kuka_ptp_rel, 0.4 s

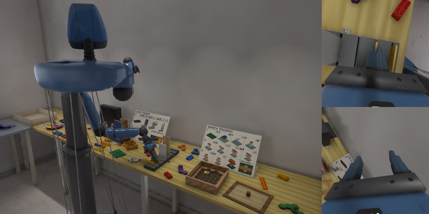R joints -41 74 61 -14 -83 133, 704 256 635, 74 32 -59, 67 -27 69, 70. L joints -47 12 79 22 -69 133, 380 -215 64, 1 -52 -85, -100 -2 0, 4. Torso joints 747. Base. Camera -803 -1142 881, 78 57 -26, 59 -81 -1

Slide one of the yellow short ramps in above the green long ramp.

L: PTP_REL {A1 -0.02, A2 -0.12, A3 1.35, A4 -0.19, A5 -1.14, A6 0.51}
L: GRIP(0.0)
